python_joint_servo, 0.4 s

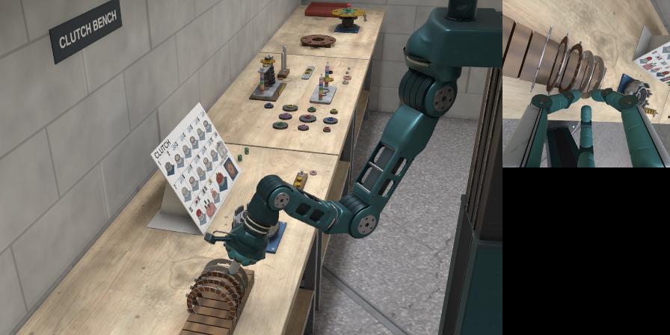R joints -34 26 102 -2 -97 129, 511 199 1013, 32 -42 -85, -29 -90 33, 22, tips 0 -19 153, 16 9 153, -17 10 153. Torso joints 760. Base. Camera 304 1362 1905, 13 -87 -47, -99 -13 -2
arm.servo_j([-0.602, 0.449, 1.772, -0.032, -1.694, 2.251])
arm.gripper.move(0.022)
arm.move_thumb(0.000, -0.019, 0.153)
arm.move_index(0.016, 0.009, 0.153)
arm.move_middle(-0.017, 0.010, 0.153)
torso.move(0.760)
base.move(0.000, 0.000, 0.000)

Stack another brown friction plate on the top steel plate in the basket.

arm.servo_j([-0.700, 0.626, 1.438, -0.085, -1.583, 2.333])
arm.move_thumb(0.000, -0.020, 0.153)
arm.move_index(0.016, 0.010, 0.153)
arm.move_middle(-0.017, 0.009, 0.153)
